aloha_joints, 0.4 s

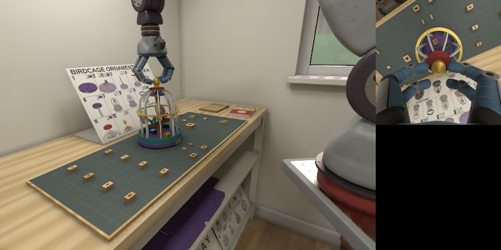R joints 44 29 90 0 61 -73, 718 -409 1011, -1 0 -100, 88 48 -1, 31, tips 18 -23 131, 18 23 130, -18 22 130, -18 -22 130. Torso joints 378. Base. Camera 641 311 1105, -4 -94 -33, -100 5 -2
[0.765, 0.508, 1.567, -0.007, 1.070, -1.266, 0.24, 0.018, -0.023, 0.131, 0.018, 0.023, 0.130, -0.018, 0.022, 0.130, -0.018, -0.022, 0.130, 0.378, 0.000, 0.000, 0.000]

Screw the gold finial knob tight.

[0.737, 0.502, 1.578, -0.005, 1.067, -2.223, 0.24, 0.018, -0.024, 0.130, 0.018, 0.023, 0.130, -0.018, 0.023, 0.130, -0.018, -0.023, 0.130, 0.378, 0.000, 0.000, 0.000]
